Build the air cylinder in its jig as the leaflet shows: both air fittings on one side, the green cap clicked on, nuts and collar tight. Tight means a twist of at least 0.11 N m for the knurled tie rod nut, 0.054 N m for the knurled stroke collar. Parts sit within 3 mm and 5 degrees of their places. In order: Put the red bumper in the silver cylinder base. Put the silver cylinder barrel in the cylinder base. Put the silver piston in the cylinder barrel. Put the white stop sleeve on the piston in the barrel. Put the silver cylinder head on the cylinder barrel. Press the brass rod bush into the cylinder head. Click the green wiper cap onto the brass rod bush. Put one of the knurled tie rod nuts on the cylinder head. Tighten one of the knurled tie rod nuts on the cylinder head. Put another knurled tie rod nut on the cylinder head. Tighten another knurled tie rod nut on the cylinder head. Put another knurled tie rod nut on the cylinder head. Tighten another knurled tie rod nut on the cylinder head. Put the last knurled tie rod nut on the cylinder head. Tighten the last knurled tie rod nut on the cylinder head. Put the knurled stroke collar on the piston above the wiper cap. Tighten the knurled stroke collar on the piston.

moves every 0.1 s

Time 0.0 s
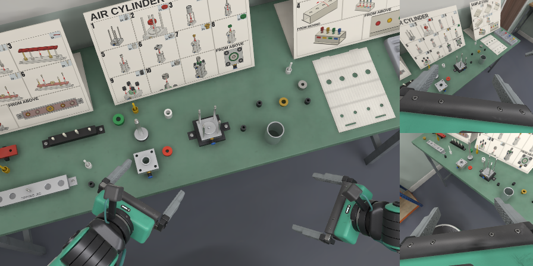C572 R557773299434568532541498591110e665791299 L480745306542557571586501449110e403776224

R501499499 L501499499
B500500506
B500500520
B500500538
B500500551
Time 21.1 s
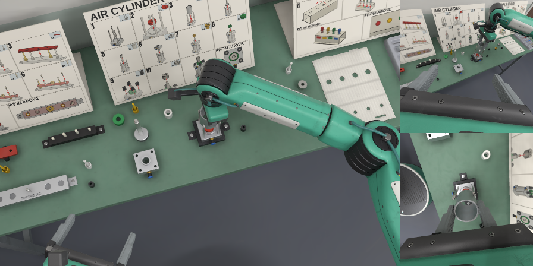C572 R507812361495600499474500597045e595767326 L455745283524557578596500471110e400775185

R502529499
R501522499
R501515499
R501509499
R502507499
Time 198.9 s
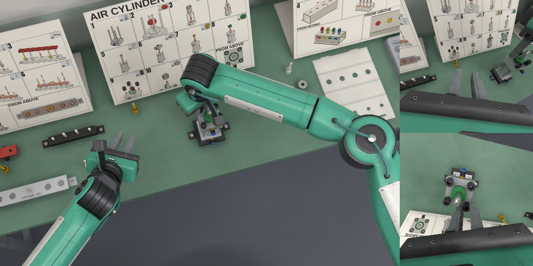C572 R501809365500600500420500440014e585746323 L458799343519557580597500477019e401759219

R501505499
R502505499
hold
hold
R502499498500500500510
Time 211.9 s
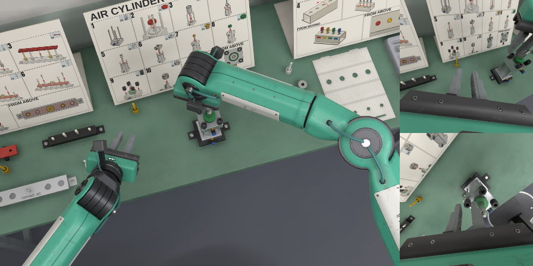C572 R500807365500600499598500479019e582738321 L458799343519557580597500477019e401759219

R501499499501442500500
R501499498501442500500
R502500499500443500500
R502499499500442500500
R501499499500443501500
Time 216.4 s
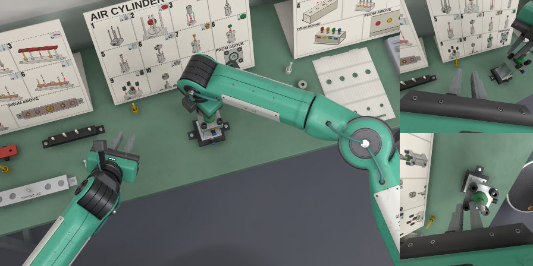C572 R501810365500600500560500420014e582736321 L458799343519557580597500477019e401759219

R501499498499560500500
R501499498500552500500
R501499498500536500500
R501499499500521500500
hold
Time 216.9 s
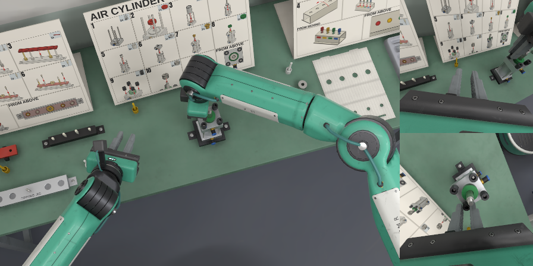C572 R501810365500600500486500401014e581734320 L458799343519557580597500477019e401759219

hold
hold
R501499499500500500510
R501499499500500500505
hold
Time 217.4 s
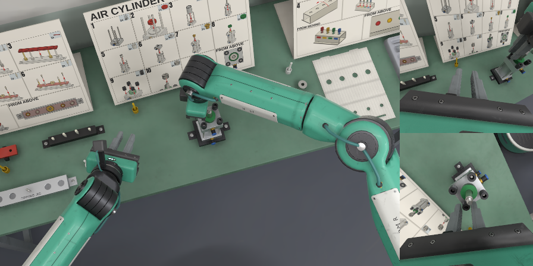C572 R500810365500600500484500401019e580734320 L458799343519557580597500477019e401759218

hold
R501496499500493501500
R500493500500481501500
R500492500500467500500
R501494500501453500500
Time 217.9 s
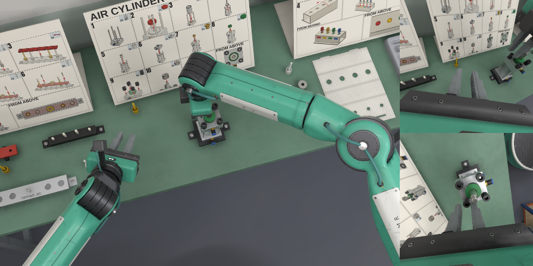C572 R500808365500600500520500402019e581735320 L458799343519557580597500477019e401759219

R501497499501445500500
R501499499500443500500
R502499499500443500500
R502499499501442500500
R501499500501442500500
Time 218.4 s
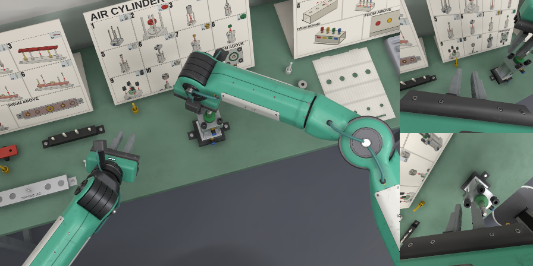C572 R500808365500600500595500469019e582738321 L458799343519557580597500477019e401759219

R501500499501442500500e497506500
R501499499500442500500
R502498499500442500500
R502499499500443501500
R501499499501443501500
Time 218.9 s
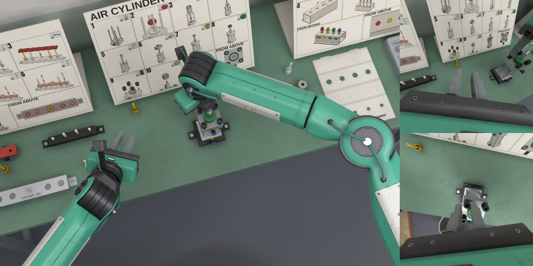C572 R500808365500600500573501568019e583740322 L458799343519557580597500477019e401759219

R501500499501442500500
R501499499501442500500
R502499499500442500500
R502499499500442500500
R502499499501443500500
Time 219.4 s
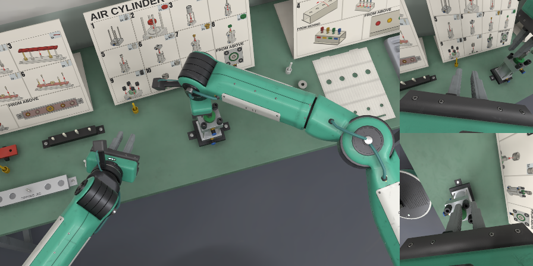C572 R500808365500600500474500597019e583743322 L458799343519557580597500477019e401759219

R501499499501443500500
R501499499500443500500e496503498
R501499499500442500500
R502501499500442500500
R503505498500442500500
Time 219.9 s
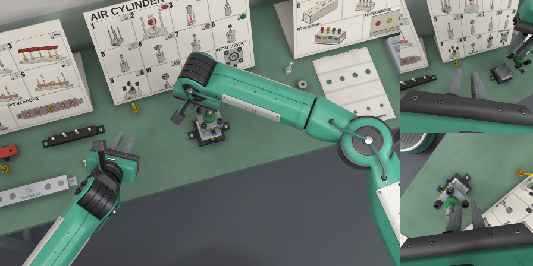C572 R500808365500600500403500525019e583745323 L458799343519557580597500477019e401759219

R503506498501442500500
R503504499501442500500
R502502499500451500500
R502500499500465500500
R501499499500480500481
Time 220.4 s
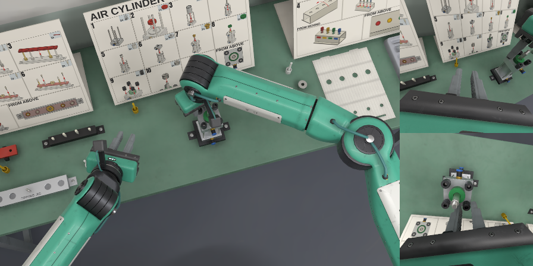C572 R501810365500600500418500443019e585748323 L458799343519557580597500477019e401759219

R501499499500492500500
hold
hold
R502499499500513500500
R502499499500537500500
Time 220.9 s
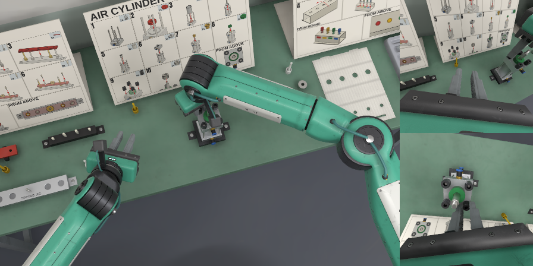C572 R501810365500600500412500452014e584748323 L458799343519557580597500477019e401759219

R502499499500554500500
R501499499500560500500
R501499499500560500500e497496497
R502499499500560501500
R502499499500561500500
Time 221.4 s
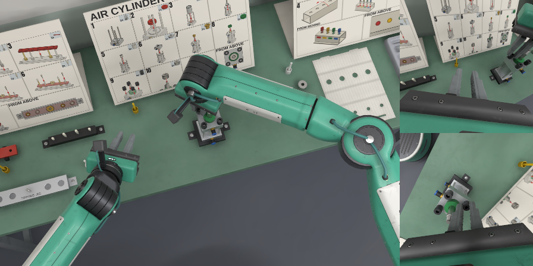C572 R501810365500600500418500557014e584746323 L458799343519557580597500477019e401759219

R501499499499560500500
R501499498499559501500
R502499498500560501500
R502499499500561500500
R502499499499561500500e495495497
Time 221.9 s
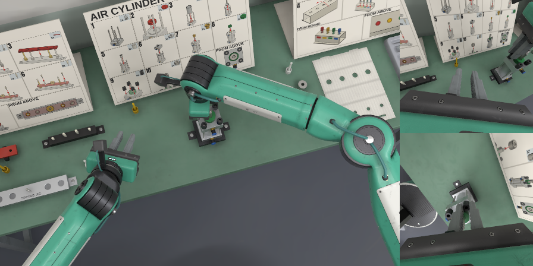C572 R500810365500600500515500599014e584744323 L458799343519557580597500477019e401759219

R501499498499561500500
R501499498499560500500
R501499498499560500500
R501499499500561500500
R501499499500561500500
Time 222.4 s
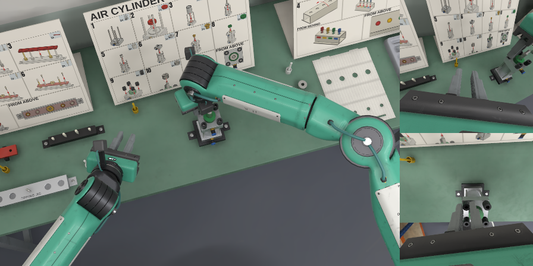C572 R501810365500600500595500531014e583741322 L458799343519557580597500477019e401759219

R501499499499561500500
R501499499499561501500
R501499499500561501500
R501499499500561500500
R502499498499561500500
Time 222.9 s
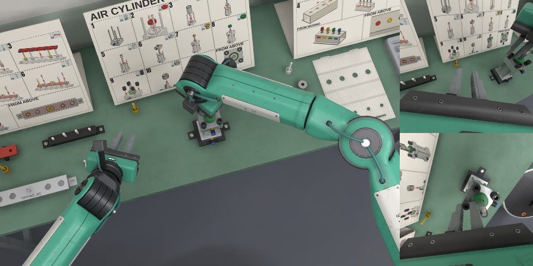C572 R500810365500600500570500428014e582738321 L458799343519557580597500477019e401759219

R502499499499561500500e493494496
R503499499499561500500
R502499499500552500500
R502499499500537500500
R502499498499522500500
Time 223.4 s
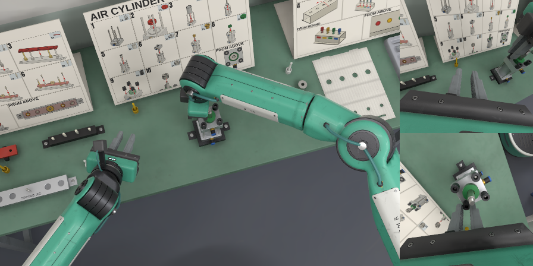C572 R500810365499600500488500401014e581734320 L458799343519557580597500477019e401759219

hold
hold
hold
R502499498500500500510
R502499498500500500505
hold
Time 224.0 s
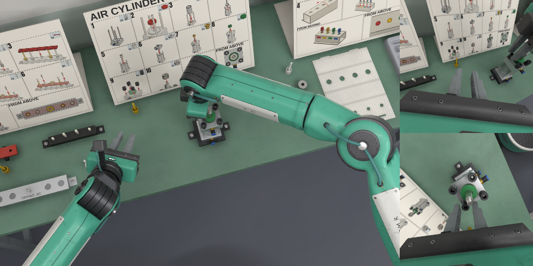C572 R501810365500600500484500401019e581734320 L458799343519557580597500477019e401759219

hold
R501494500
R501486499
R501479499
R502475499
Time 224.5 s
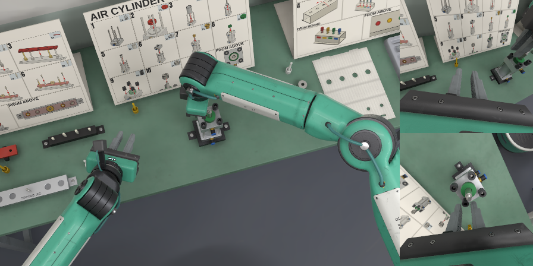C572 R500806365500600500484500401019e581732319 L458799343519557580597500477019e401759219

R502474499
R502478499
R502486499
R502493500
hold
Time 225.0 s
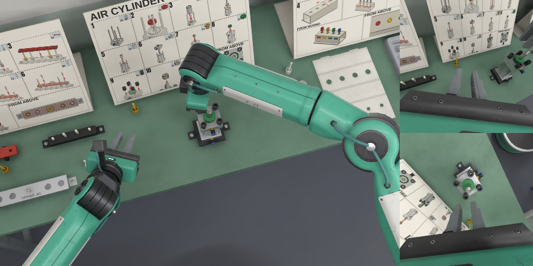C572 R501797365500600500484500401019e582727318 L458799343519557580597500477019e401759219

R501499499
hold
hold
hold
R502500499
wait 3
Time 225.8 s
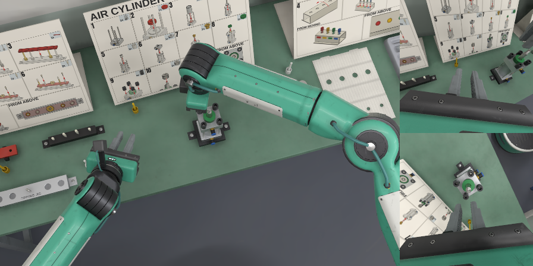C572 R501797365500600500484500401019e582728318 L458799343519557580597500477019e401759219

R514493504500488500523 L506499501502503500507
R527487510500474500500 L512500502504507499500
R540483515500463500500 L519500504507511498500
R545484516500458500500 L524501505509515497500
R544487516501460500500 L525502505508516496500
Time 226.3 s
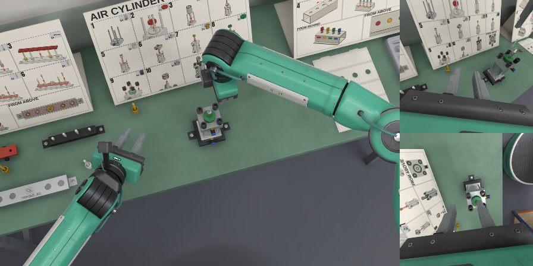C572 R515791371500600500533500406042e595725322 L464799345533549580592500462026e401761220

R539491514501464500500 L523501504508516496500
R536494513500466500500 L522500504508515496500
R534496513500469500500 L520500504508513496500
R533497512500471500500 L521500503507513496500
R533499512500470499500 L522501502507514495500
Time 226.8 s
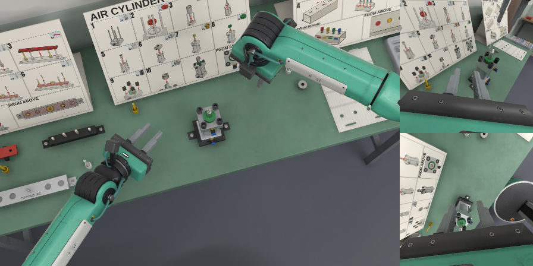C572 R534788378499600500582500442042e611726325 L475800348557535574579500439026e403767224

R539504514501462499500 L525501503507516494500
R544510516501454500500 L527501503508518493500
R545519517500450500500e527517504 L526500503508517493500
R540526516500450500500e522519503 L521500502506514493500
R535533514500449500500e519523503 L515500501504511495500
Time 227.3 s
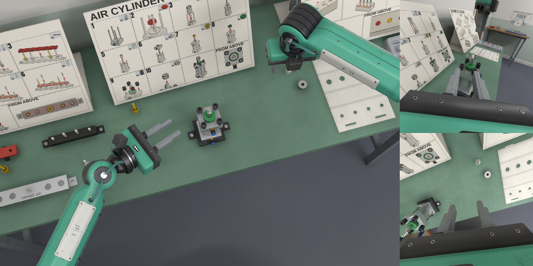C572 R555796387500600500598500521042e627732326 L488801350580518557558500419026e412792230

R532538512501449500500e518526503 L510500500503507496500
R529542510501449500500e515528503 L506499499
R526544509501451500500e510528503
R521544508500455500500
R518542506500460500500 L500499499500501500500
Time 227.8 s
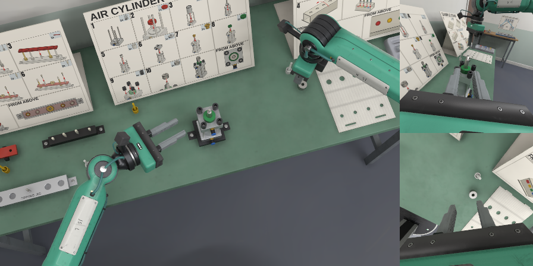C572 R570819393500600500544500590042e635746327 L490801350584514553553500415026e415796232

R514533504501468500500
R510523503501477500500
R506511502501487500500
R502503500
hold
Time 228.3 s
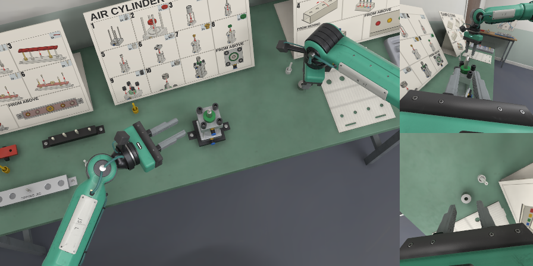C572 R574830395500600500509500600042e636752327 L490801350584514552552500415026e415796232

hold
hold
hold
R499499499 L501499499
hold
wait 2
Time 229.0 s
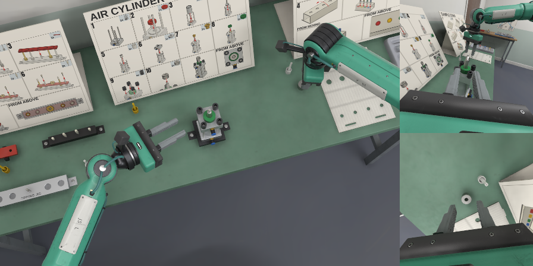C572 R574830395500600500509500600042e636752328 L490801350584514552553500415026e415796232

R501509499
R501518499
R500522499
R500520500
R500517499500500500500
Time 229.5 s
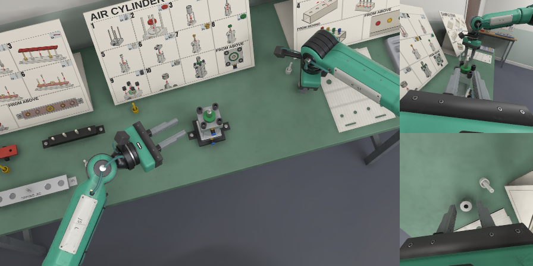C572 R574840395500600500509500600042e635757328 L490801350584514552553500415026e415796232

R500514498
R500508499
hold
hold
R501498499500500500460
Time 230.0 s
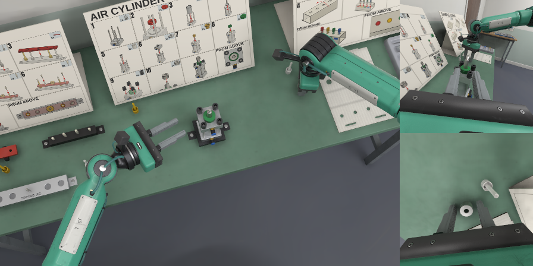C572 R574843395500600500509500600042e634759328 L490801350584514552552500415026e415796232

R501499499500500500460
R501499499500500500467
hold
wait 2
R499486498500499500500
R497472497500495500500
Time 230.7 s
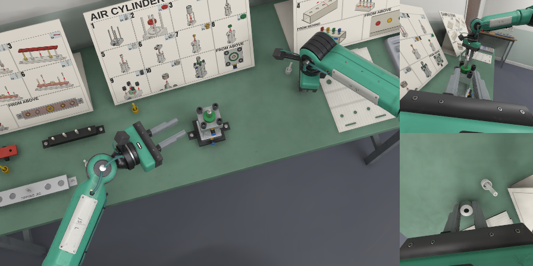C572 R574839395500600500508500600024e634758328 L490801350584514552553500415026e415796232

R487460493500482501500
R476458486500469500500
R468457484501461500500e485480502
R465459482500458500500e482480501
R464462481500456500500
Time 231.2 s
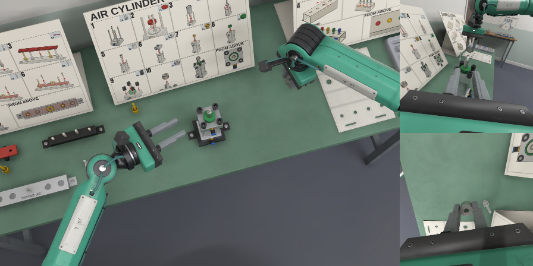C572 R559818388500600500447500585024e631747328 L490801350584514552553500415026e415796232

R461466480500455500500
R459469479500455500500
R456472477500455500500
R455475477500455500500
R455478477501455500500
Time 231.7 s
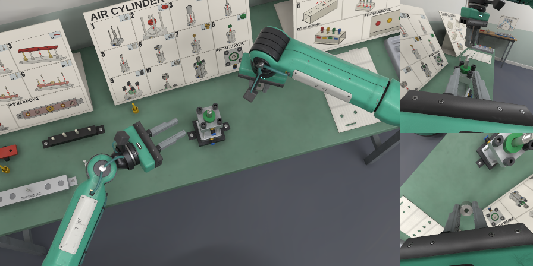C572 R536803377500600500402500518024e618742328 L490801350584514552552500415026e415796232

R453480477501455500500
R453483476500457500500
R456485478500460500500e459495494
R461487480500464500500
R469489483501470500500
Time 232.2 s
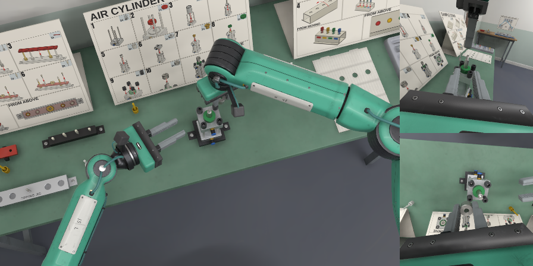C572 R512795365500600500415500447024e598738326 L490801350584514552552500415026e415796232

R477492487501478501500
R489495493500488501500
R498497498
hold
hold
hold
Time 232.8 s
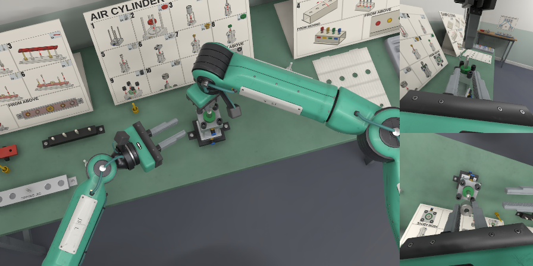C572 R507794363500600500425500434024e593738325 L490801350584514552552500415026e415796232

hold
R502499499
hold
hold
R502499499
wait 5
R501503495
R501508491
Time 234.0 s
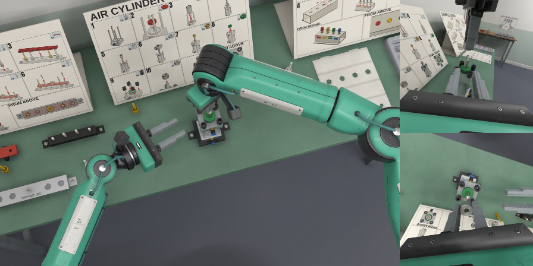C572 R507795362500600500424500435024e593738325 L490801350584514552552500415026e415796232

R501509493
R501508497
R501507499
R501507498
R502507498
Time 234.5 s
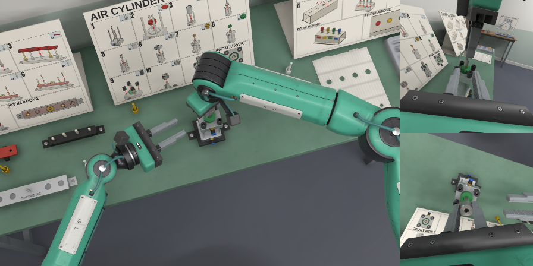C572 R507800361500600500424500434024e594741325 L490801350584514552553500415026e415796232

R502506499
R501503499
hold
hold
R501501499500500500500 L509503504
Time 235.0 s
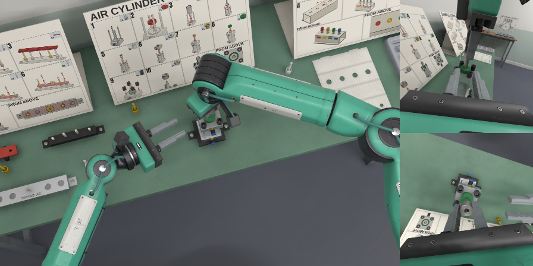C572 R507801361500600500424500435024e594742325 L490801350584514552553500415026e415796232

L518507509
L523509512
L523510512
L522507511
L520504510
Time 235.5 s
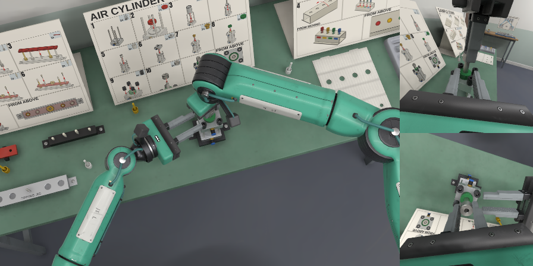C572 R507801361500600500424500435024e594742325 L501806356584514552552500415026e421799240

L517502510
L516501509
L514500508
L513500507
L508500504
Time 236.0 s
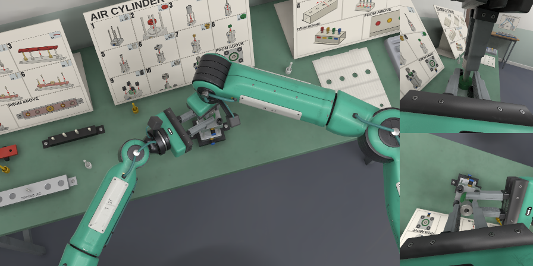C572 R507801361500600500424500435024e594742325 L509807361584514552552500415026e425800246

hold
L501499499
L501499499500500500482
hold
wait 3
L501499500500499500496
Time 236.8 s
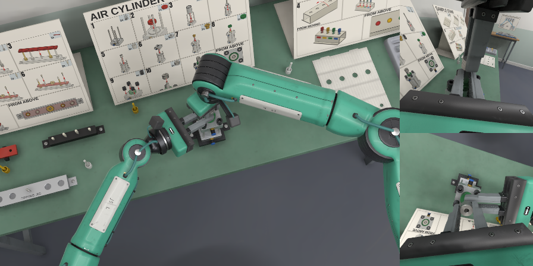C572 R507801361500600500424500435024e594742325 L509807361584514552552500415011e425800247

hold
hold
R501501499500524500500
R501501499500549500500
R501501499500560500500
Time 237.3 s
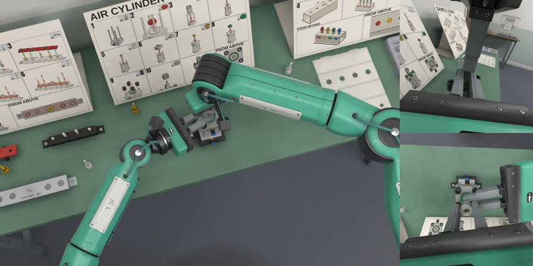C572 R507801361500600500407500464024e594741325 L509807361584514552553500415011e425800246

R502501499500561500500
R502501499500561500500e497494498
R502501499500561500500
R502501499500561500500
R503501499499561500500
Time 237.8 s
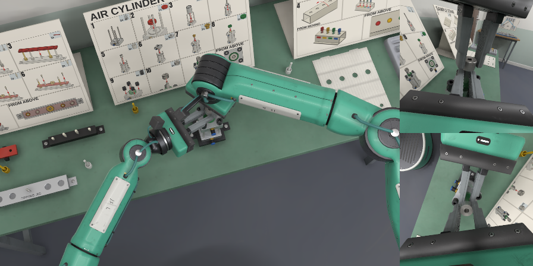C572 R507801361500600500427500568024e593738325 L509807361584514552553500415011e425800246

R503501499499561500500
R503501499499561500500
R503502499499561500500
R503502498499561499500
R503502498499561499500e495494497
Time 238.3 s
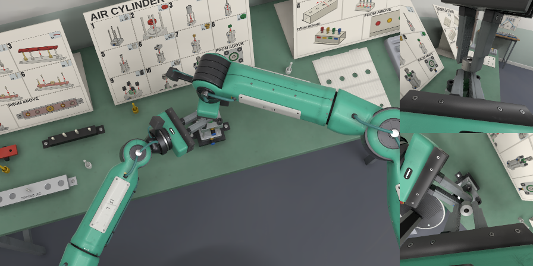C572 R507801361500600500529500596024e593735324 L509807361584514552553500415011e425800246

R503502498499561500500
R503502498499561500500
R503502497499561499500
R502502497499561499500
R502502497499561500500
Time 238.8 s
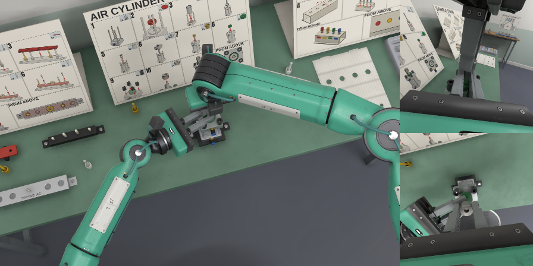C572 R507801361500600501599500516024e592731323 L509807361584514552553500415011e425800246

R502502497499561500500e493493496
R502502497499561500500
R501502497499561500500
R501502497499561500500
R501502497499560500500 L501499500500500501500
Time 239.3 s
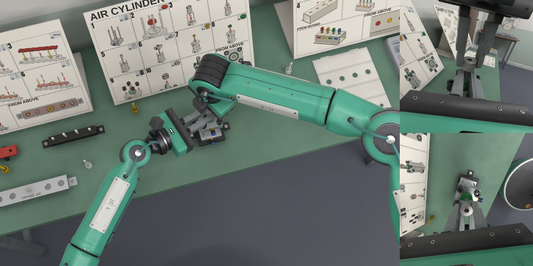C572 R507801361500600501557501418024e590726321 L509807361584513552553500415011e425800246

R501503498499557500500
R501503498499545500500
R501503498499529500500 L501499500
R501503498500515500500
hold
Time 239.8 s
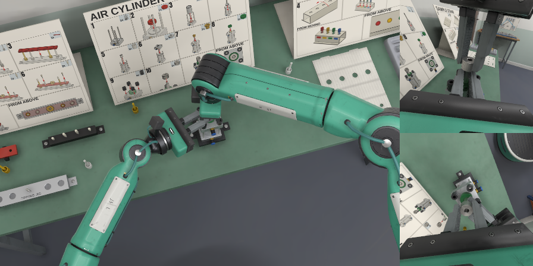C572 R507801361500600501492501400024e588723319 L509807361584514552553500415011e425800246

hold
R501503498499500500510
R501503498499500500508
hold
hold
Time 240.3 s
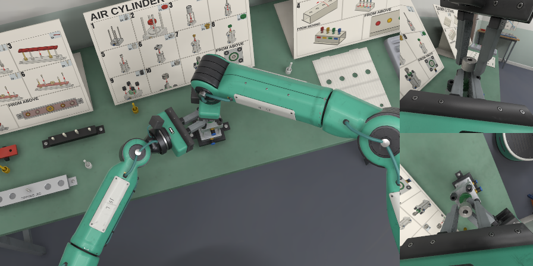C572 R507802361501600500491500400032e588723319 L509807361584514552553500415011e425800247

R502498499500498501500
R502498500500487501500
R501499500501474500500
R501499499501460500500
R501499499500448500500
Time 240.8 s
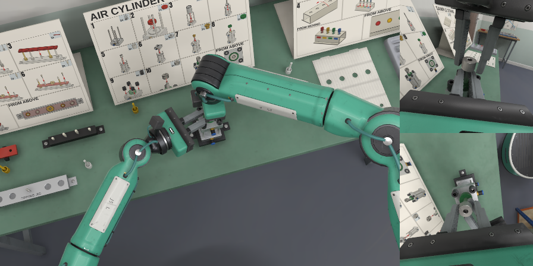C572 R507802361500600500527500404032e589725320 L509807361584514552553500415011e425800246

R501499499500444500500
R501499499500443500500e500509502
R502499499501442500500
R501498499501442500500
R501499499500443500500
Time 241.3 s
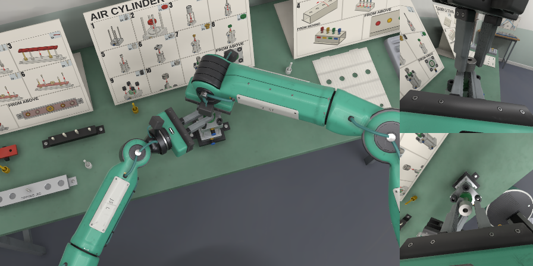C572 R507802361500600500597500477032e591729322 L509807361584514552553500415011e425800246

R501499500500443500500
R502499500500442500500
R501499499500442501500
R501499499500443501500
R501499499501443500500
